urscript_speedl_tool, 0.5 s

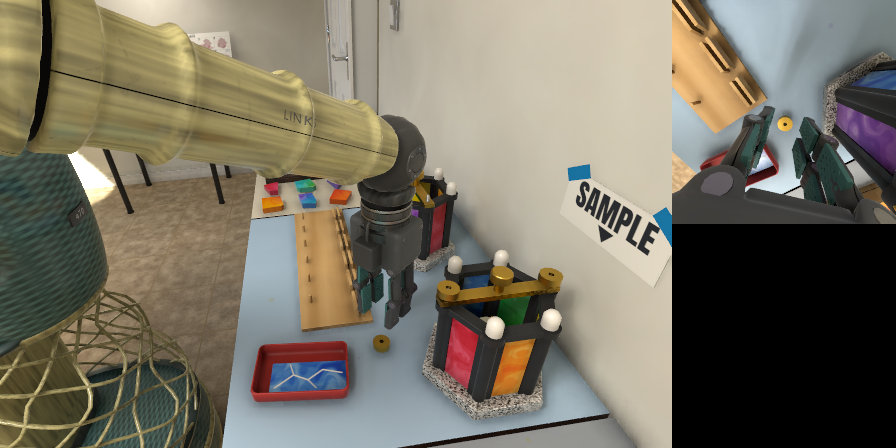R 49 396 407, 0 100 0, 74 0 -68, 36. Camera 480, -3 53 85, 100 5 0

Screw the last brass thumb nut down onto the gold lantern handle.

speedl(in_tool([-0.022, 0.013, 0.052, 0.01, 0.01, -0.16]), a=5)
rq_move(173)
